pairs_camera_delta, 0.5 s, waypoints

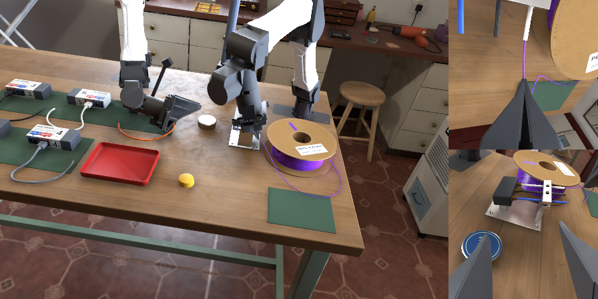R -80 -128 991, 94 30 18, 12 20 -97, 75. L 87 -39 895, 23 86 46, 97 -15 -20, 0. Camera 606, 10 -79 -61

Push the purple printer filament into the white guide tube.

R: position x=+0 y=+0 z=+0 | L: position x=-3 y=-2 z=+14 rotation rx=+1.9 ry=+4.4 rz=+2.1
